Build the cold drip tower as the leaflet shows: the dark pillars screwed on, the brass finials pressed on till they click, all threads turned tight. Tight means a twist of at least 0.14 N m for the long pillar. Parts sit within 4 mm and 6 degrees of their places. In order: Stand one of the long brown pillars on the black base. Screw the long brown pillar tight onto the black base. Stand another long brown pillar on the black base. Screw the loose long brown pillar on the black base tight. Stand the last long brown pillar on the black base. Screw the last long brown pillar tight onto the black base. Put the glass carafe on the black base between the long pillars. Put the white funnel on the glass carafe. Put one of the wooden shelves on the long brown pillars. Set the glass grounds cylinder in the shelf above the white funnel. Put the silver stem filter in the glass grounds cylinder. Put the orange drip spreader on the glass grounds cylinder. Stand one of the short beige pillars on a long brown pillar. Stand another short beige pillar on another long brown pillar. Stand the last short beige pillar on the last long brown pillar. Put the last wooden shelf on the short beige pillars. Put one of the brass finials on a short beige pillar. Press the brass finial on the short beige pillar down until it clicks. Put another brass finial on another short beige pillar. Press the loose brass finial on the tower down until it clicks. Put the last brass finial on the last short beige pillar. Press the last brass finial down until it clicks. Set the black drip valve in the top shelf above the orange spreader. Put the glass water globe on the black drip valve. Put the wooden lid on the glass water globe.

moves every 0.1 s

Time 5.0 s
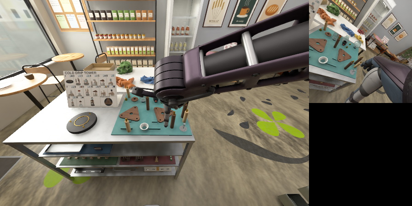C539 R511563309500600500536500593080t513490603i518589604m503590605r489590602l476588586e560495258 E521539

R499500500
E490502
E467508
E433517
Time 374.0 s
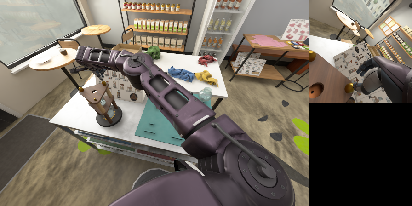C551 R419592368505600506461497592024t512522604i520559605m506559605r492534555l482533550e487545313 E472552

R500494498
R501492492t501496500
R504496487t499503499
R504502485t499505499
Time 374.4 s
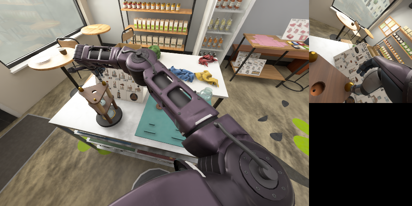C552 R420591364505600506461496592031t514515605i520559605m506559605r492534555l482533550e490542315 E472552

R502511490
R501517494
R500516497
R500511498t500506500i500495500m500495500
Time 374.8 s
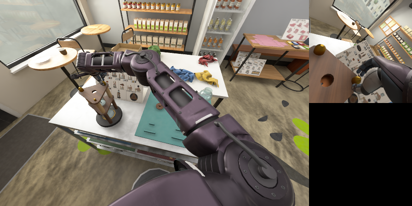C552 R421597362505600506461496592027t513519605i520559605m506559605r492534555l482533550e492545316 E472552

R500505498
R500502498t500506500i500494500
Rt500501500i500499500m499500500
Rt500505498i499498499m500498499r500500499l501500499
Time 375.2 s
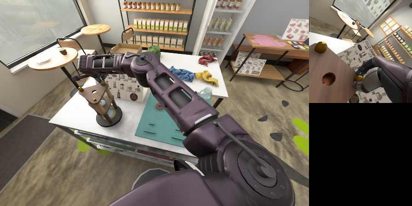C552 R421598362505600506461496592017t513524605i520553605m505555605r492534555l482533550e492546316 E472552

R499498499t501510496i499496498m500496498r500500498l501500498
Rt501514495i499494498m500493497r500500497
R500497498t501511496l501500498
R500496498m499492498r500500498l501500498
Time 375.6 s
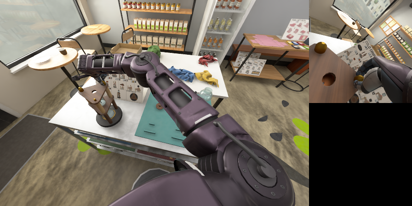C552 R421598362505600506461497592013t513527603i519551604m505555605r492534553l483533548e492545316 E472552

Rt500506499i500498500m500495499r500500498
R500498499r500500498l500500498
Rt500508498i500497499m500495498r500500498l500500498
Rt499507498i500498499r500500498l500500498
Rt499509498i499497499m500494498r499500498l500500498
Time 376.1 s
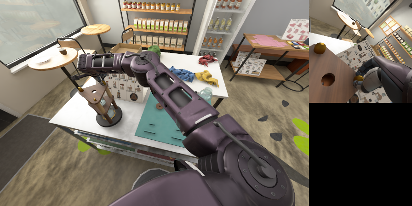C552 R420597362505600506461496592013t513526604i520551604m505555605r492533550l483533545e492545316 E472552

Rt500510497i499496499m500493498r499501498
Rt500512496l500501499
Rt500510497l500501499
Rt499509498i500497500m499494498r500501499
Rt500510497i500496499m499493497l500501499
Rt499509497i500497499m500494497r500501499
Rt499508498m500494498r500501499
R500501499i499498499l500501499
R500503499t500507498m500495498
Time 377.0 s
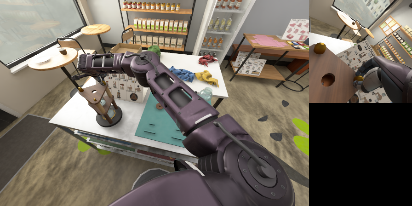C552 R420598362505600506461496592013t513526604i520550605m505554605r492535547l482535543e492545316 E472552

R500502498t500503499i500499500m500498499l500500501
Rt500499500i501501500m500501500l500499501
Rt500497500i501503500m500503500
Rt500495500i500505500m500505500r500499500
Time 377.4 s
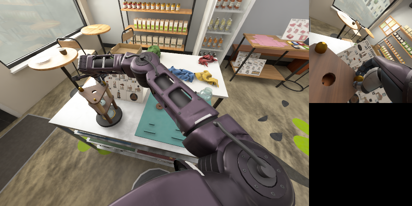C552 R420598362505600506461496592017t513524604i520552605m505556605r492535547l481534543e492546316 E472552

Rt500488500i500512501m500511500r500500501l500500502
Rt500491500m500508500r500499505l501499503
Ri500508500m500504500
Rr500499503l501498503
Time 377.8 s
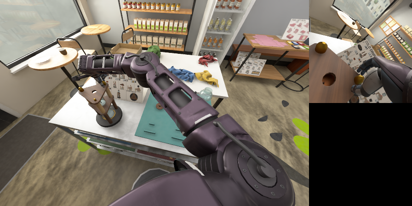C552 R420598362505600506461496592036t513515604i520563605m505565605r492534551l482533546e492546316 E472552

Rr500500502
Rr500500502l500499502
hold
Rr500500502
Rr500500502l501501501
R500498499
R500490499
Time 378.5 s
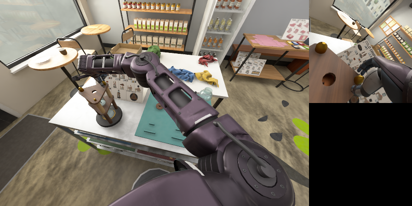C552 R421598362505600506461497592037t513514604i520564605m505564605r492534555l483533549e492546316 E472552

R501482499l500500501
R506477498500501500500
R513477499500502500500
R525488500500503500500
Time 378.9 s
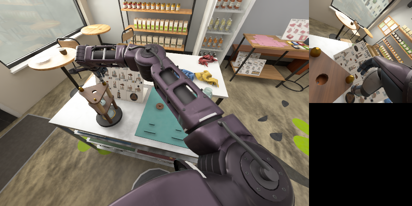C552 R425589362505600506463496593037t513514604i520564605m505564605r492534555l482533550e495541317 E472552

R537501501500504500500
R545511502500505501500
R549518502499506501500e546500513
R551521501499507500500
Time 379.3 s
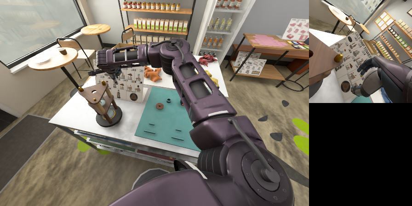C552 R444594363504600505471496596037t513514604i520564605m505564605r492534555l482533550e513539324 E472552

R550521500499506500500
R550521501499506500500
R550521502499506500500
R550521501499506500500e542506499
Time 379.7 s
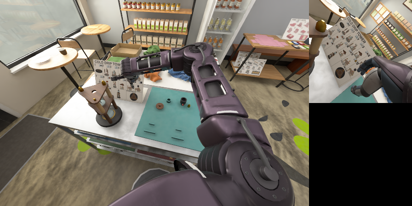C552 R466604365503600504480497598037t513514604i520564605m505564605r492534555l482533550e532543326 E472552

R551521501499506500500e540506497
R550521501499506500500e540509495
R550521501500507501500e540509492
R550521501500507501500
